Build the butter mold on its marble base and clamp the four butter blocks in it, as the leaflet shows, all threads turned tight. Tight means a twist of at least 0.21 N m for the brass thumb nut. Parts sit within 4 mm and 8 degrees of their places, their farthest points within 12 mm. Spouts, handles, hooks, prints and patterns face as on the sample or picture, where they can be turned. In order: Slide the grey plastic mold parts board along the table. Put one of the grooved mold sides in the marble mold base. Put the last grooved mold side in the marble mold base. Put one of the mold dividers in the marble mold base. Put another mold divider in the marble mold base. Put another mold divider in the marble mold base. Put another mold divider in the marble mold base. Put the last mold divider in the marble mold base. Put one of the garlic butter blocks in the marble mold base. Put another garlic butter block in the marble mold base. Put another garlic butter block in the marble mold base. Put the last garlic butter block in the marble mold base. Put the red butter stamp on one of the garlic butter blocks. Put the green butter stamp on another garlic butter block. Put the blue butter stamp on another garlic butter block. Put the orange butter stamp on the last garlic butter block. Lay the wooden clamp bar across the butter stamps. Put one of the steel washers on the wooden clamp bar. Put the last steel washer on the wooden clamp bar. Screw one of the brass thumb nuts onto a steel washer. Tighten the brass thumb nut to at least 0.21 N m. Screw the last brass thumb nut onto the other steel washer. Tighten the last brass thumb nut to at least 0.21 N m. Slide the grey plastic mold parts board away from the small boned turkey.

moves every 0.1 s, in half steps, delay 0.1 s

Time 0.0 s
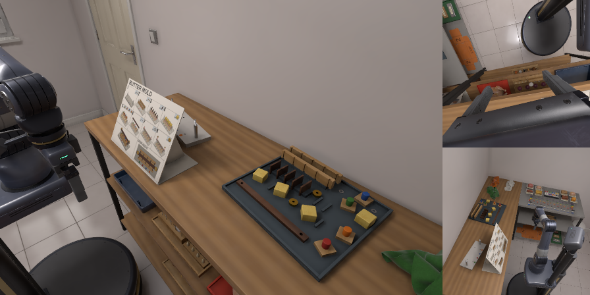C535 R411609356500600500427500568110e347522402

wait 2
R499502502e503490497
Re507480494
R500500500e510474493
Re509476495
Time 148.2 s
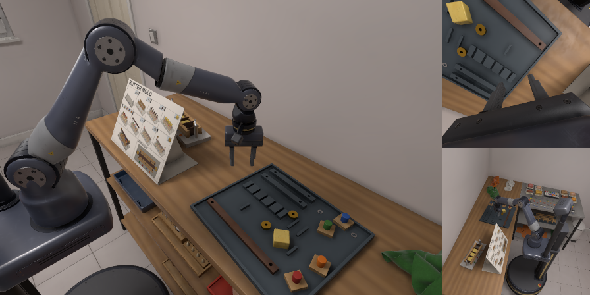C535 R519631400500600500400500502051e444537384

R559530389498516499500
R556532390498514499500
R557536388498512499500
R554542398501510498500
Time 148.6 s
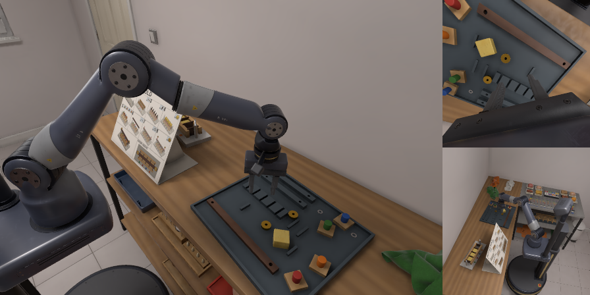C535 R532638376499600500401499514051e454546373

R545548410501506498500
R533548435498504499500
R517542463498502499500
R504528489
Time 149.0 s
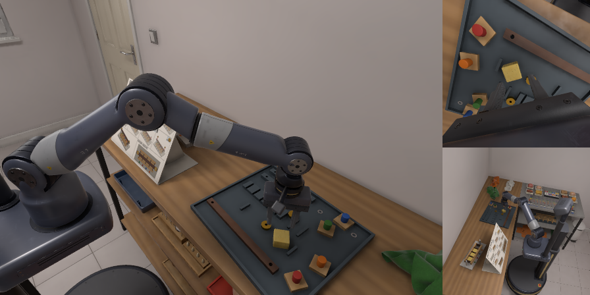C535 R542648356499600500402499519051e463560363

R499510497
hold
hold
hold
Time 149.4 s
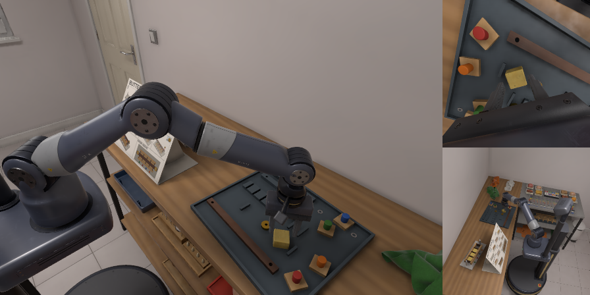C535 R543652355500600500402500519051e465563362

hold
R497498503
hold
R497498503
hold
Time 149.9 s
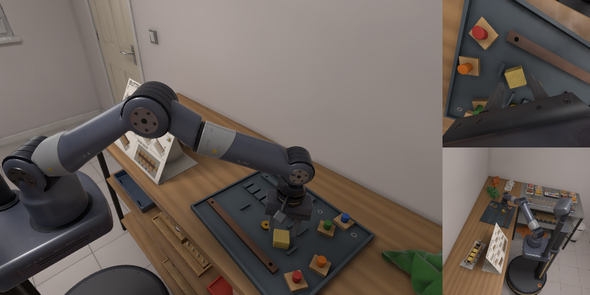C535 R543652355500600500402500519051e465562363

hold
R500506500
R501516503
R499522502501502498500
R498520499
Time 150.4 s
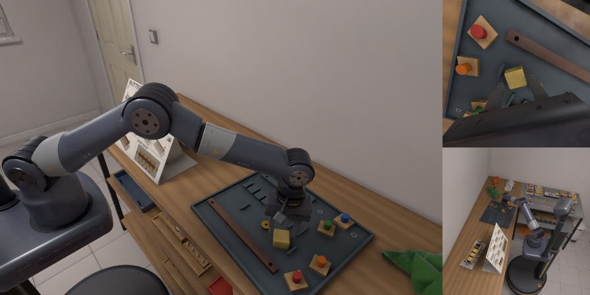C535 R543654355499600500402500519051e465564363

R498516499500500500500
R498512499
R497506501
hold
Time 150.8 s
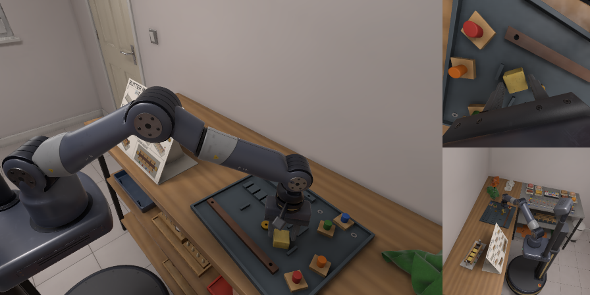C535 R543658356500600500402500520051e466565363

hold
hold
R498498499500500500487
hold
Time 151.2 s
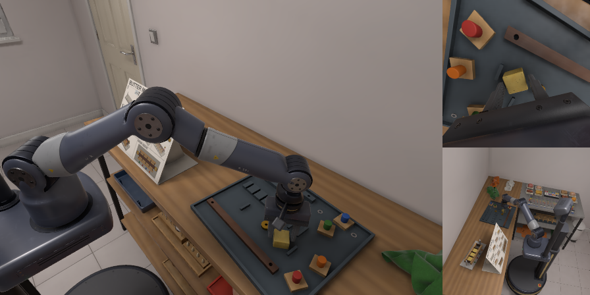C535 R543658356500600500402500520051e466565363

hold
hold
R497496501
R496482505
R490464516
